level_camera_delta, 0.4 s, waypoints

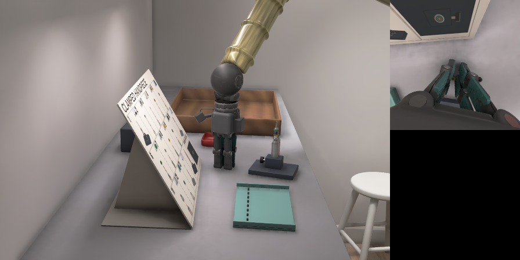R 89 479 1344, 0 100 1, 41 -1 91, 12. Camera 497, 0 28 96, 100 -2 0

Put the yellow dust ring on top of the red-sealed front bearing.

R523362493499492501497
